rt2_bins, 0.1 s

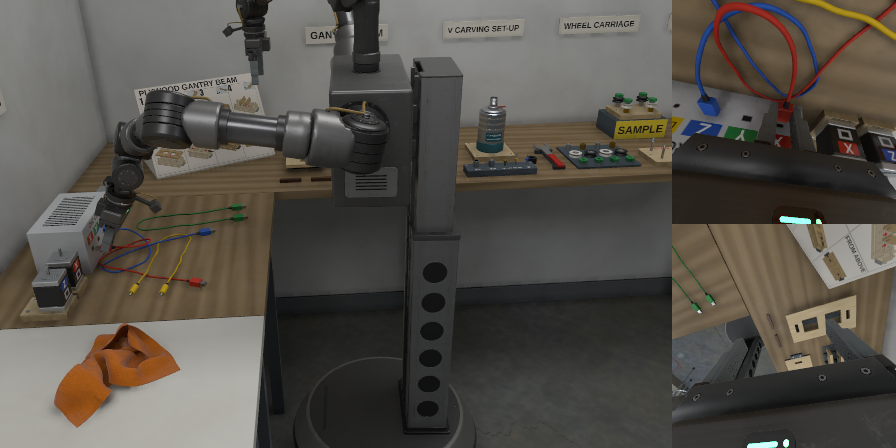R 372 -469 1164, 0 0 -100, 0 -100 0, 110. L 691 117 899, 40 3 -92, -6 100 0, 18. Base. Camera 88 1452 1628, 3 -89 -45, -100 -2 -3

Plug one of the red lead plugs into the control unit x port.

0 128 128 128 128 128 128 0 131 128 128 128 128 128 255 128 128 128
